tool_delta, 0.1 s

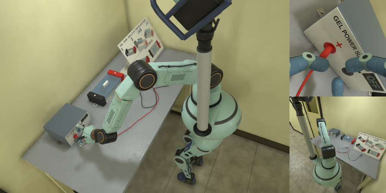R -451 1007 668, -76 50 42, 22 -40 89, 27, tips 0 -22 132, 18 10 132, -19 11 133. Base. Camera 1078, -7 74 67, 100 9 0

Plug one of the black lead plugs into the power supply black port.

R482537479499490506499t500499500i500500500m500500500 B500500500
